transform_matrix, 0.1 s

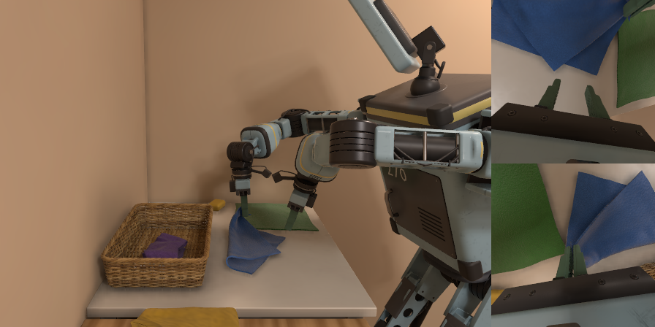R 467 -342 871, -8 10 -99, 25 97 8, 4. L 366 -175 896, 16 -26 -95, -53 -84 14, 47. Base. Camera 790 909 1337, -24 -94 -22, -97 24 3
right matrix: -0.965 0.247 -0.084 0.467 0.238 0.966 0.101 -0.342 0.106 0.077 -0.991 0.871; gripper: 0.004
left matrix: 0.835 -0.526 0.163 0.366 -0.477 -0.838 -0.264 -0.175 0.275 0.143 -0.951 0.896; gripper: 0.047
base: 0.000 0.000 0.000

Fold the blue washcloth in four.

right matrix: -0.963 0.248 -0.101 0.469 0.234 0.963 0.135 -0.346 0.131 0.106 -0.986 0.871; gripper: 0.000
left matrix: 0.644 -0.747 0.165 0.362 -0.685 -0.659 -0.311 -0.211 0.340 0.087 -0.936 0.886
